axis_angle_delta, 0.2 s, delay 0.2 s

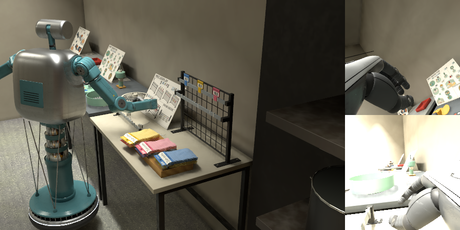R 469 -289 77, -14 80 -58, 85 40 35, 16, tips 15 23 124, 16 65 125, 6 43 74. L 448 476 331, 82 0 -58, -58 1 -82, 13, tips 15 -33 124, 22 -61 126, 4 -61 125. Base. Camera -1660 -1629 1005, 84 40 -37, 43 -90 0

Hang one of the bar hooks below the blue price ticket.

right position: 0.0 0.0 -2.7; rotation: -0.22 -0.45 0.86 1.7; gripper: 1.4; thumb: 0.0 0.3 0.0; index: -0.1 0.2 0.0; middle: 0.0 0.0 0.1
left position: 0.0 0.0 0.0; gripper: 1.3; thumb: 0.0 -0.1 0.0; index: 0.0 -0.1 0.0; middle: 0.0 0.0 0.0
base: 0.0 0.0 0.0
